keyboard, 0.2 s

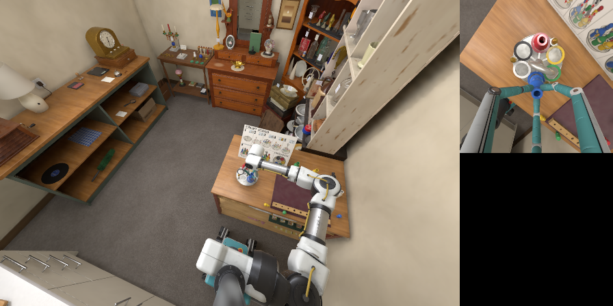R 154 1015 477, 2 100 -1, 100 -2 -9, 15, tips 0 -13 199, 13 8 199, -12 8 199. Base. Camera 1975, 0 84 55, 100 0 0

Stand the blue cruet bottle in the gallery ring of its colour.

> f16 w1 x15
